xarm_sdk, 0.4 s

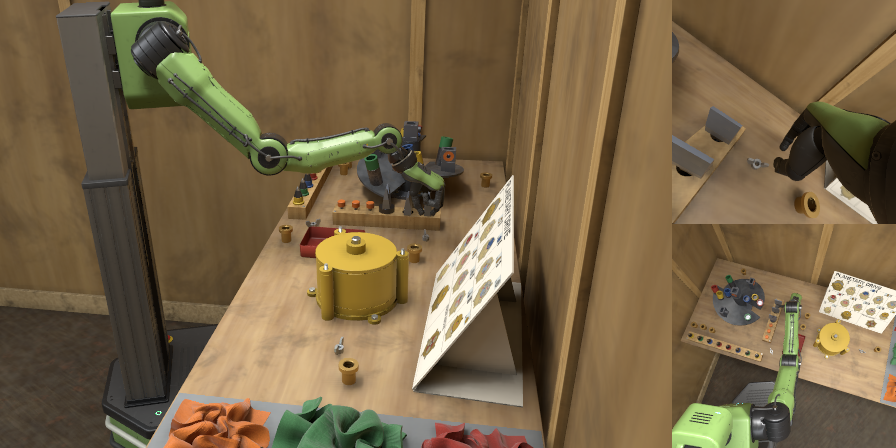R 683 -287 88, 0 0 -100, 94 -33 0, 4, tips 16 32 122, 16 60 123, 7 43 73, -10 40 65. Base. Camera 206 -1721 782, 15 89 -44, 98 -18 -2
arm.set_servo_cartesian([682.6, -287.0, 88.1, -179.7, 0.0, 70.8])
arm.set_gripper_position(40)
arm.move_thumb(15.6, 32.2, 122.4)
arm.move_index(15.8, 60.3, 123.5)
arm.move_middle(6.6, 43.2, 72.6)
arm.move_ring(-9.8, 40.2, 64.6)
base.move(0.0, 0.0, 0.0)

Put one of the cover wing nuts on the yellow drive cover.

arm.set_servo_cartesian([685.6, -280.1, 53.3, -179.7, -0.1, 72.6])
arm.set_gripper_position(135)
arm.move_thumb(14.8, 25.1, 124.1)
arm.move_index(15.1, 68.1, 124.8)
arm.move_middle(6.6, 43.2, 74.5)
arm.move_ring(-9.7, 40.2, 65.7)
